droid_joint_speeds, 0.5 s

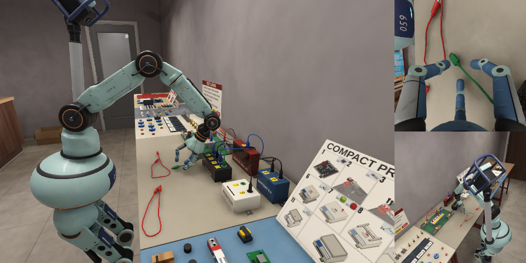R joints 13 45 88 5 73 3, 401 -87 35, -52 18 -84, 79 -28 -55, 45, tips 0 -30 146, 26 15 147, -27 16 146. Torso joints 287. Base. Camera 236 -956 499, 25 91 -33, 96 -27 -1

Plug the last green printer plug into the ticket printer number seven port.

[0.01, -0.01, -0.15, -0.01, 0.16, 0.01, 0.68, 0.000, 0.000, 0.000, 0.000, 0.000, 0.000, 0.000, 0.000, 0.000, 0.000, 0.000, 0.000, 0.000]
